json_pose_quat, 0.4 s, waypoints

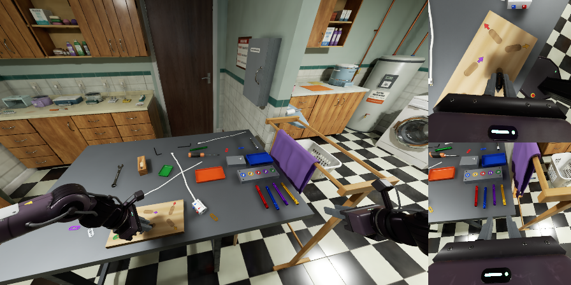R 419 -359 1031, 65 17 -74, 26 -97 0, 30. L 382 286 894, 25 -30 -92, -76 -65 0, 15. Base. Camera 140 7 1475, 81 6 -58, 8 -100 0
{"right": {"position": [0.419, -0.359, 1.031], "rotation": [0.046, -0.925, -0.121, -0.357], "gripper": 0.030}, "left": {"position": [0.382, 0.286, 0.894], "rotation": [0.086, 0.889, -0.412, 0.182], "gripper": 0.015}, "base": [0.000, 0.000, 0.000]}

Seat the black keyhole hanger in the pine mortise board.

{"left": {"position": [0.386, 0.281, 0.888], "rotation": [0.085, 0.889, -0.412, 0.183], "gripper": 0.000}}
